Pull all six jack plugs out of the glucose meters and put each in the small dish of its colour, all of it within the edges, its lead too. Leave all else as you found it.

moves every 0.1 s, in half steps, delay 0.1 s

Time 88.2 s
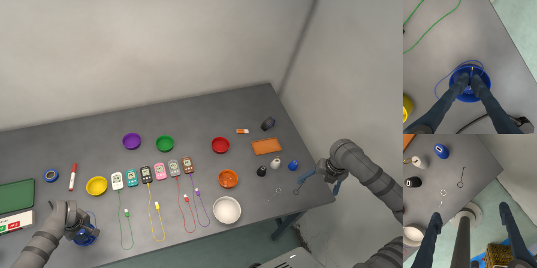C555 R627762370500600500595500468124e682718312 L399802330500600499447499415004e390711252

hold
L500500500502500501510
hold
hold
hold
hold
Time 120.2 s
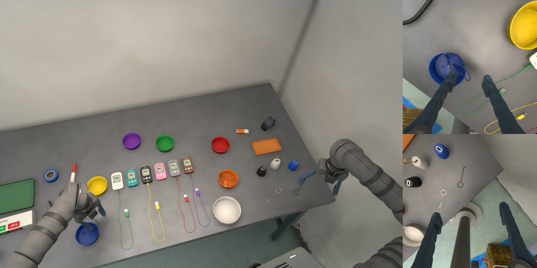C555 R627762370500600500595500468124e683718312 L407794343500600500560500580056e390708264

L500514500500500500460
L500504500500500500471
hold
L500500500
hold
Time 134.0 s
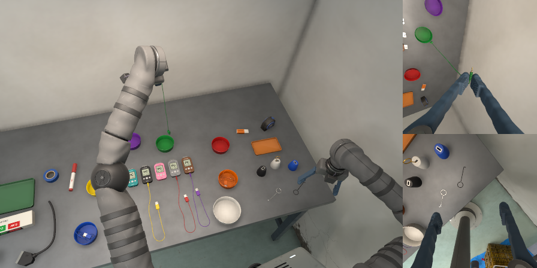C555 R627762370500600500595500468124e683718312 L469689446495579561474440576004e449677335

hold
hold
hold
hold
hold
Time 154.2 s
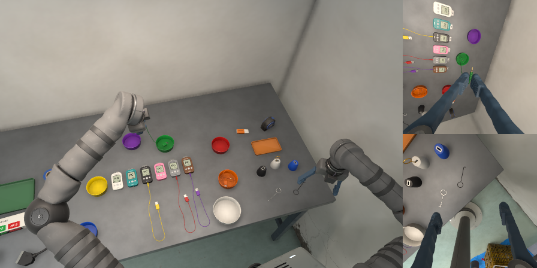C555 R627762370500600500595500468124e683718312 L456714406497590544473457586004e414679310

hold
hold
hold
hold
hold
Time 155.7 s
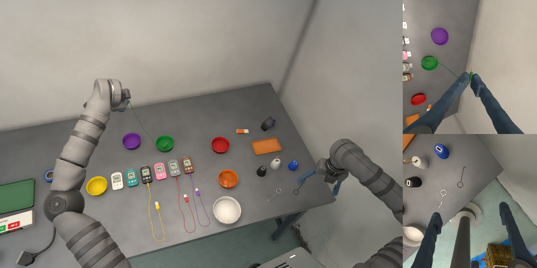C555 R627762370500600500595500468124e683718312 L436714439497579561477440576004e420686319

L567500633526524526500
L585506621526522526500
L598514612525522528500
L612522594517522527500
L628524572511522526500
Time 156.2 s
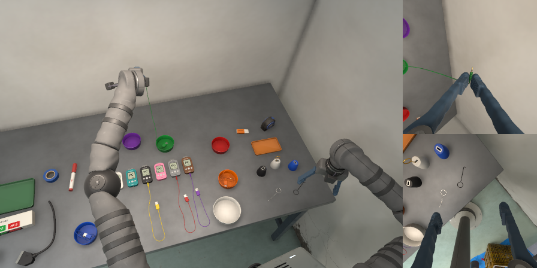C555 R627762370500600500595500468124e682718312 L451716466495567574501426567004e440691335

L641524543504522526500
L644524514502522527500
L640526482500522526500
L633532454497524527500
L614538427492532534500e475476487
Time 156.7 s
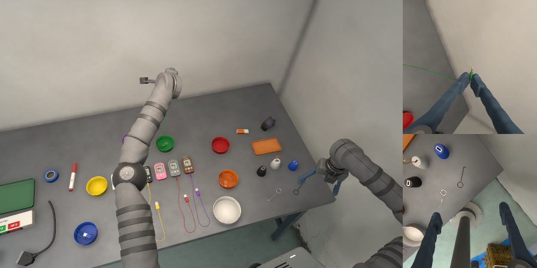C555 R627762370500600500595500468124e682718312 L480721471494564577526427563004e458693343

L595544406484540543500e466468483
L570550388479548550500e457462477
L548554377476552551500
L523556371476554551500
L499556369474554550500
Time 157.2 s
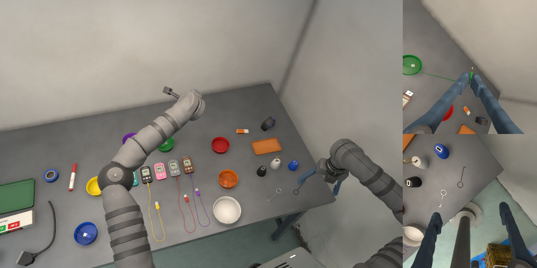C555 R627762370500600500595500468124e683718312 L497731450495570572566448555004e450687339

L473556371474556550500
L456556383476554546500
L461540418482538532500
L477522457
hold
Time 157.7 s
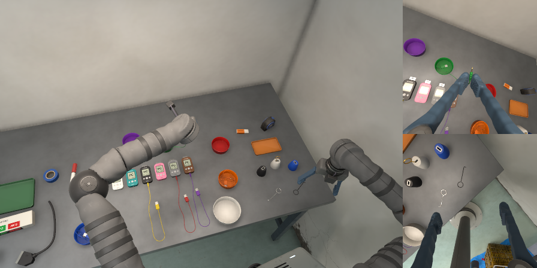C555 R627762370500600500595500468124e683718312 L492742427496578563593480531004e435682330

L496502498497502501500
hold
L500498500
hold
hold
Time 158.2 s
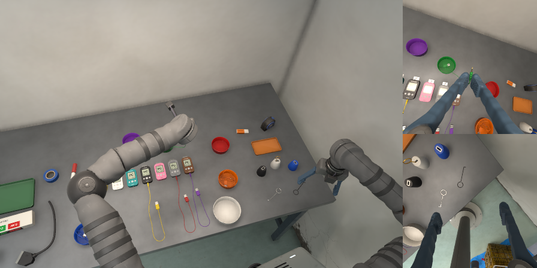C555 R627762370500600500595500468124e683718312 L491742426496579561594482530004e434682329

hold
L465518474498518514500
L430538450499534528500
L395554440498548536500e413506434
L382560452497552538500
L377562478495552541500
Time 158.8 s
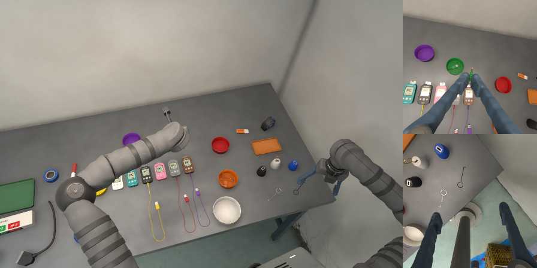C555 R627762370500600500595500468124e683718312 L480748418496578562599497511004e421683320

L374564500495552541500
L377564528495552541500
L383564550496552540500
L397566573498552540500e504530515
L412566589500552541500
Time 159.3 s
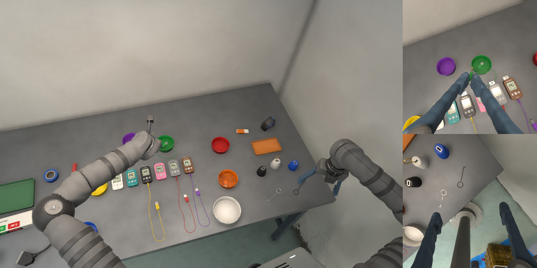C555 R627762370500600500595500468124e683718311 L456760421496579561594523476004e414688314

L439566602499552543500
L465566611499554543500
L492568614498562549500
L514570610499570554500
L537570603498576560500
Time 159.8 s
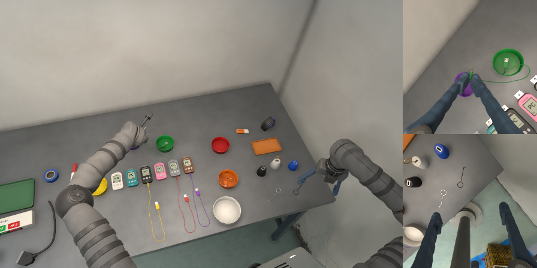C555 R627762370500600500595500468124e682718312 L443775442496580560566548442004e424697326

L555568591498578560500
L576564567497580562500
L588558544496580561500
L586550508488580564500
L574544479477578569500
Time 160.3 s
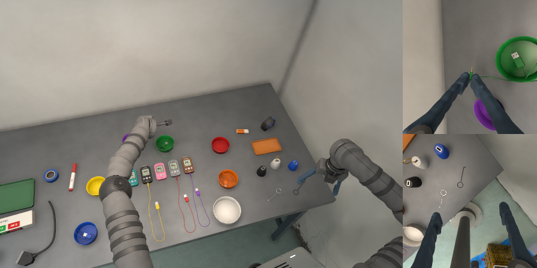C555 R627762370500600500595500468124e682718312 L456790459496580560493560420004e450713341

L556538455468578569500
L544536438463578567500
L528540429460580563500
L518544427460578557500e514492504
L509532447470556539500e510500502
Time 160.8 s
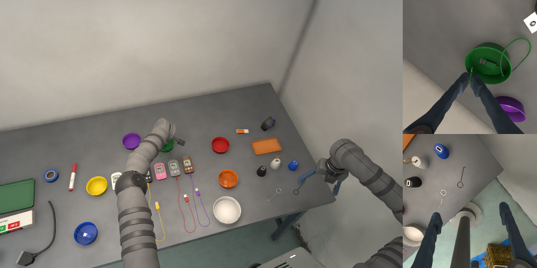C555 R627762370500600500595500468124e682718312 L466798450487587548431527432004e456711344

L505518472
hold
hold
L500500500500500500500
hold
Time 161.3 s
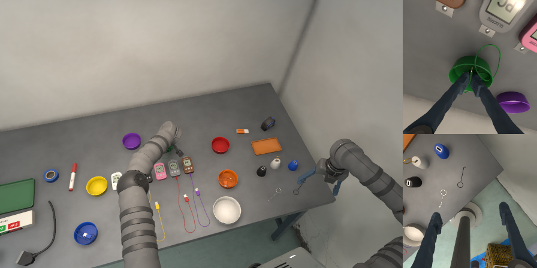C555 R627762370500600500595500468124e683718312 L468802444482590540414506450004e457711344

L500500500500500500510
hold
hold
hold
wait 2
L500496500
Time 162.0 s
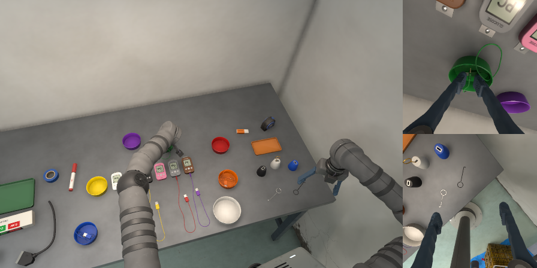C555 R627762370500600500595500468124e683718312 L468802444482590540414506449016e457711344

L502488496
L502478494
L504468491e481478494
L505460489e477478492
L506454487
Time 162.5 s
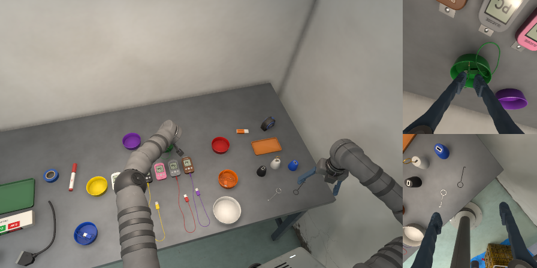C555 R627762370500600500595500468124e683718312 L468797442482590540414506449016e454707343

L498460488500486489540
L490472487502460470540
L481480488503434453540
L476486485501418442540
L473486486499410436540
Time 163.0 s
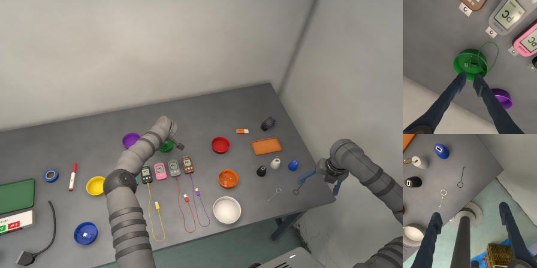C555 R627762370500600500595500468124e683718312 L466791440491592537437523426032e447705340

L471486486495408435540
L471484486490406437540
L471484486486406437540
L475486487483414443540
L479488489484426452528
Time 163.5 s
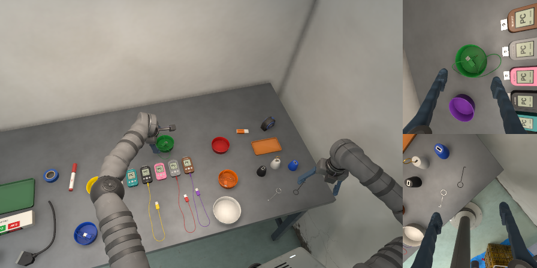C555 R627762370500600500595500468124e683718312 L460787437511594531512530405111e438708336

L484492491486446466500
hold
hold
hold
L500500500500500500500
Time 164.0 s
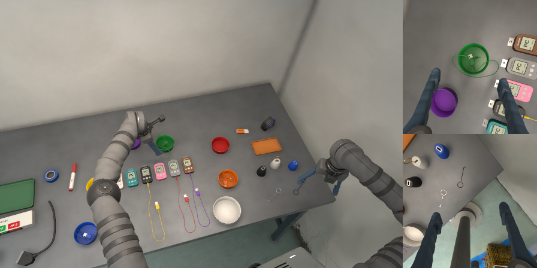C555 R627762370500600500595500468124e683718312 L458786436518594529538520410124e437709336

hold
L500500500500496500472
L501504498495474496500
L502508496491446492500
L502514496486418487500
L504518495483400484500
L505520493483390484500
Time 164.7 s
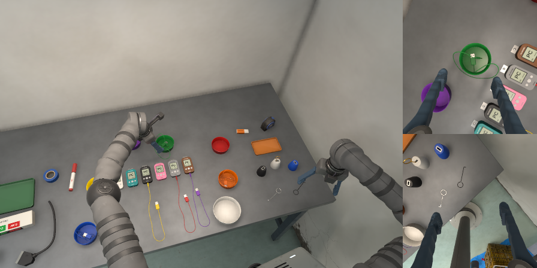C555 R627762370500600500595500468124e683718312 L459788435514595529566513426096e438709336

L505520493486386483500
L505518493489384485500
L503518493491386485500
L502516494495398487500
L504514495498416490500
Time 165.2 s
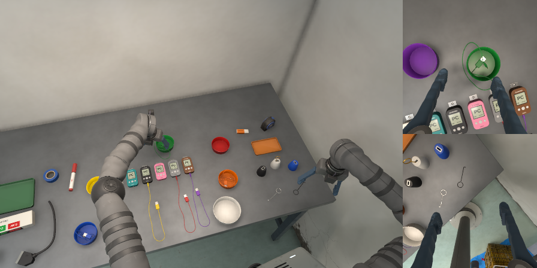C555 R627762370500600500595500468124e683718312 L459792434504596526600499491096e440708337

L502510496499446493500
hold
hold
L500500500
hold
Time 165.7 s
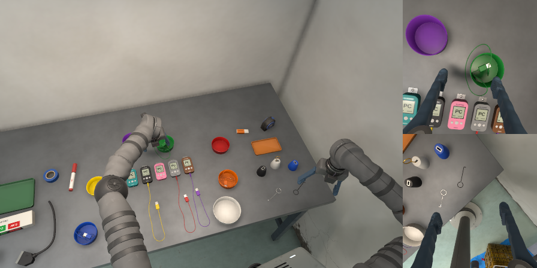C555 R627762370500600500595500468124e683718312 L460793433498597526595494530096e442708338

hold
L514502493504500506460
L530506487510498513460
L548510479513498521460
L557512472517496527460
L565512469519496528460e531462513
